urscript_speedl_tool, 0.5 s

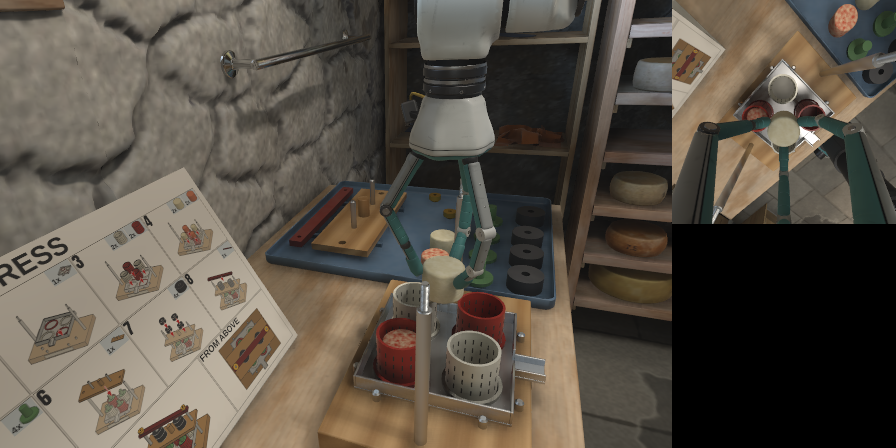R 112 286 457, 0 100 0, 99 0 -13, 45, tips 0 -30 199, 25 14 199, -25 14 199. Base. Camera 453, -3 43 90, 100 6 0

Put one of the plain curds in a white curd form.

speedl(in_tool([-0.070, 0.040, 0.029, 0.00, -0.01, -0.02]), a=5)
rq_move(210)
set_thumb([0.000, 0.000, 0.000])
set_index([0.000, 0.000, 0.000])
set_middle([0.000, 0.000, 0.000])
set_base([0.000, 0.000, 0.000])
